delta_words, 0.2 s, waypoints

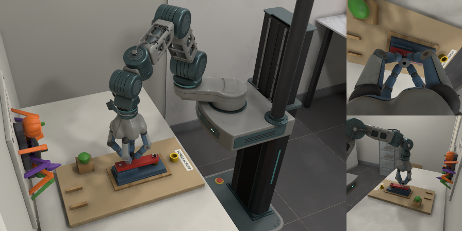R -111 825 885, 0 100 0, 100 0 -9, 26, tips 0 -22 156, 22 0 157, 0 23 157, -22 0 157. Base. Camera 939, 2 60 80, 100 -3 0

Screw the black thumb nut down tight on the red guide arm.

R left 2 down 4 tipnear 1 tipright 1 close 15t500510496i484500492m500485492r516500492
